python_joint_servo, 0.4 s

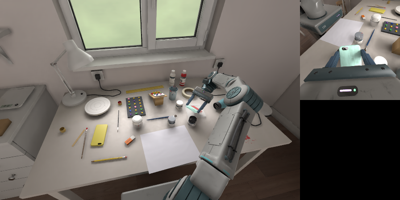R joints 53 65 38 60 -2 110 40, 509 -232 845, -43 71 -56, 85 52 1, 69. Torso joints 403. Base. Head -11 42. Camera 5 134 1421, 72 -14 -67, -20 -98 0
arm.servo_j([0.924, 1.139, 0.666, 1.046, -0.031, 1.916, 0.697])
arm.gripper.move(0.069)
torso.move(0.403)
base.move(0.000, 0.000, 0.000)
head.move(-0.197, 0.740)

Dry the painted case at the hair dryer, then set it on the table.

arm.servo_j([0.943, 1.126, 0.664, 1.076, -0.006, 1.886, 0.718])
arm.gripper.move(0.065)
